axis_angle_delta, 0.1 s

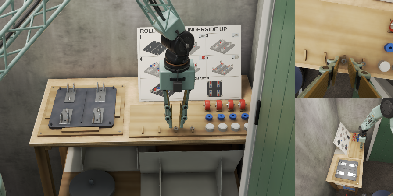R 466 -652 55, 0 0 -100, 1 -100 0, 26. Base. Camera -916 -568 1145, 81 1 -58, 0 -100 -2

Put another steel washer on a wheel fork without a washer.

position: 0.0 0.0 -0.7; rotation: -0.95 0.09 -0.28 0.1
base: 0.0 0.0 0.0
